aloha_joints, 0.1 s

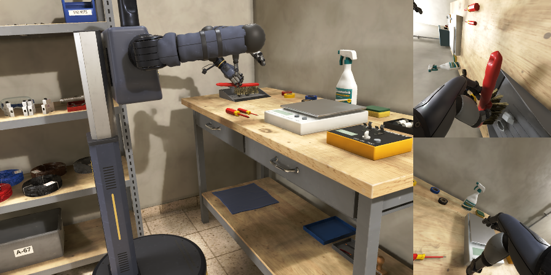R joints 94 22 -85 120 -139 115 -77, 520 -65 1124, 32 -11 -94, 88 -32 34, 96, tips 15 -12 123, 21 106 124, 4 106 125, -13 107 122, -28 104 102. L joints 88 53 -100 54 -46 51 57, 703 417 989, 64 13 -76, 0 98 18, 30, tips 16 -24 124, 22 -69 126, 5 -68 125, -12 -58 120, -28 -64 109. Torso joints 725. Camera -169 -1309 1254, 34 89 -29, 93 -37 -6
[1.543, 0.927, -1.748, 0.951, -0.802, 0.887, 0.992, 0.31, 0.016, -0.024, 0.124, 0.022, -0.069, 0.126, 0.005, -0.068, 0.125, -0.012, -0.058, 0.120, -0.028, -0.064, 0.109, 1.641, 0.391, -1.483, 2.090, -2.419, 2.011, -1.347, 1.00, 0.015, -0.012, 0.123, 0.021, 0.106, 0.124, 0.004, 0.106, 0.125, -0.013, 0.107, 0.122, -0.028, 0.104, 0.102, 0.725]

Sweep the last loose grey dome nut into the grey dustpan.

[1.618, 0.938, -1.782, 0.995, -0.821, 0.900, 1.054, 0.16, 0.019, -0.064, 0.107, 0.020, -0.041, 0.115, 0.005, -0.053, 0.119, -0.012, -0.057, 0.120, -0.028, -0.064, 0.109, 1.640, 0.392, -1.483, 2.092, -2.420, 2.011, -1.346, 1.00, 0.015, -0.012, 0.123, 0.021, 0.106, 0.124, 0.004, 0.106, 0.125, -0.013, 0.107, 0.122, -0.028, 0.104, 0.102, 0.726]
